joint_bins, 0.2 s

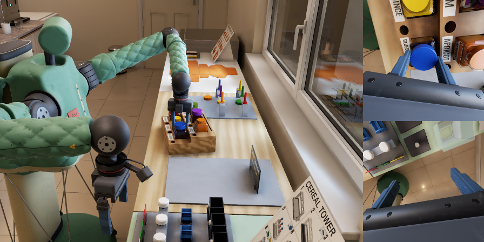R joints 14 110 -7 105 110 -92 12, 564 -686 292, 0 0 -100, 0 -100 0, 110. L joints 112 50 -109 130 100 -79 166, 576 163 125, 0 0 -100, 100 -1 0, 53. Torso joints 499. Base. Camera 825 -1337 860, -14 89 -43, 99 17 2

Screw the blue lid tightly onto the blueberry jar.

128 128 128 128 128 128 128 255 129 128 129 128 130 127 127 96 128 128 128 128
